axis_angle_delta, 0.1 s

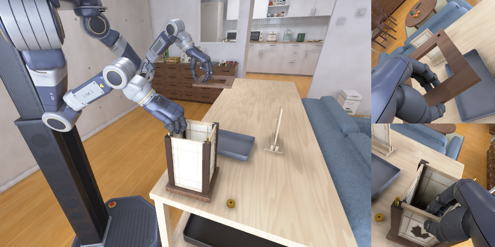R 383 -180 217, 14 27 -95, 89 -45 0, 1, tips 15 38 124, 24 54 126, 6 55 125, -10 40 63, -21 39 57. L 517 90 302, 3 -2 -100, -89 45 -3, 24, tips 15 -27 124, 24 -66 125, 6 -66 125, -10 -43 56, -22 -41 51. Base. Camera 368 -698 512, 8 88 -47, 99 -11 -3

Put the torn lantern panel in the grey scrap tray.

right position: 0.0 0.0 2.8; rotation: -0.38 0.83 0.40 0.1; gripper: 0.0; thumb: 0.2 1.8 -0.7; index: -0.3 -1.1 -0.4; middle: 0.0 -0.8 -0.4; ring: 0.0 0.0 -0.3; little: 0.0 0.0 -0.2
left position: 0.0 0.0 0.0; rotation: 0.59 -0.80 -0.02 0.1; gripper: 0.9; thumb: 0.2 -2.5 -0.9; index: -0.1 1.1 -0.3; middle: -0.1 1.5 -0.7; ring: 0.0 0.1 0.0; little: 0.0 0.0 0.0
base: 0.0 0.0 0.0
